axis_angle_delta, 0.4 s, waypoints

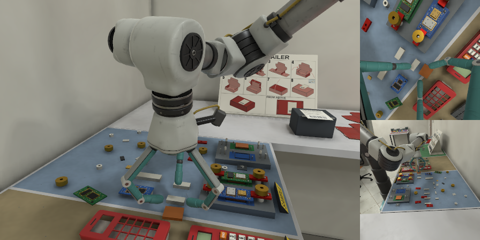R 398 -63 8, 1 -20 -98, -9 97 -20, 48, tips 0 -30 167, 27 15 168, -26 15 168. Base. Camera 308 315 298, 21 -93 -30, -97 -22 2

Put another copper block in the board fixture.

position: 0.2 -0.4 -1.9; rotation: -0.99 -0.12 0.02 5.5; gripper: 4.8; thumb: 0.0 0.2 0.0; index: -0.1 -0.1 0.0; middle: 0.1 -0.1 0.0
base: 0.0 0.0 0.0
